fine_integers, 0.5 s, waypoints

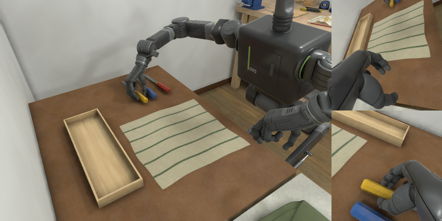R 507 -313 19, -3 38 -92, 100 8 0, 23, tips 15 26 124, 24 64 126, 6 64 126, -10 40 66, -21 39 60. L 364 280 150, 0 0 -100, -50 87 0, 50, tips 15 -14 124, 24 -79 125, 6 -79 126, -10 -40 66, -21 -39 60. Base. Camera 843 542 619, -38 -70 -60, -87 50 -3
50674,-31254,1854,-19218,-20809,-3827,2276,1527,2600,12435,2381,6379,12555,622,6373,12556,-978,4015,6617,-2092,3931,5969,36360,27968,14983,8079,-30356,27,4973,1483,-1444,12419,2380,-7926,12540,586,-7909,12577,-979,-4036,6617,-2132,-3921,5979,0,0,0

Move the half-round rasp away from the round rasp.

50449,-29482,7839,-19218,-20805,-3819,446,1890,5781,11215,2181,4896,11971,540,4844,11900,-975,4014,6206,-2092,3931,5669,36357,27968,14978,8079,-30355,27,5012,1518,-1401,12393,2374,-7988,12508,585,-7929,12581,-981,-4038,6626,-2105,-3923,5987,1,-10,-2
